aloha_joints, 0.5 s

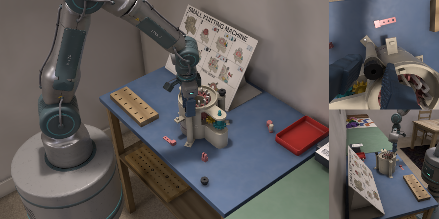R joints 22 16 124 16 40 -7, 443 -120 164, 9 16 -98, 45 88 18, 33. Torso joints 145. Base. Camera -309 -1098 1160, 43 64 -63, 79 -61 -8
[0.385, 0.276, 2.166, 0.280, 0.695, -0.128, 0.36, 0.145, 0.000, 0.000, 0.000]

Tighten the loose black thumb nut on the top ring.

[0.349, 0.334, 2.073, 0.107, 0.895, -1.149, 0.36, 0.145, 0.000, 0.000, 0.000]
